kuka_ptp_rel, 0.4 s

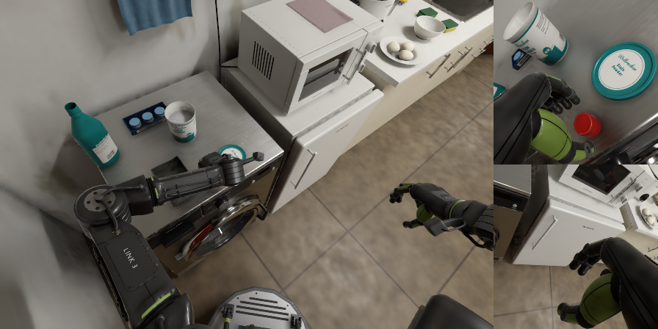R joints 96 71 -75 133 -103 80 -130, 399 -224 223, -1 -1 -100, 97 25 -1, 50, tips 15 14 124, 24 79 125, 6 79 126, -10 40 66, -21 40 59. L joints 83 51 -98 107 45 -85 101, 513 282 43, -1 1 -100, -78 -63 0, 57, tips 15 -11 125, 21 -82 125, 4 -83 125, -13 -83 122, -27 -84 111. Torso joints 423. Camera 111 189 812, 51 0 -86, 13 -99 8

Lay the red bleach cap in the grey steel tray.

R: PTP_REL {A1 0.07, A2 0.01, A3 0.04, A4 -0.01, A5 0.09, A6 0.05, A7 -0.02}
R: GRIP(50.2)
L: PTP_REL {A1 -1.93, A2 -0.54, A3 -0.99, A4 -1.05, A5 -1.93, A6 1.66, A7 1.28}
L: SET_thumb({thumb_x 0.1, thumb_y 2.8, thumb_z 0.0})
L: SET_index({index_x 0.0, index_y -1.2, index_z 0.0})
L: SET_middle({middle_x 0.0, middle_y 0.3, middle_z 0.0})
L: SET_little({little_x 0.2, little_y 0.1, little_z 0.1})
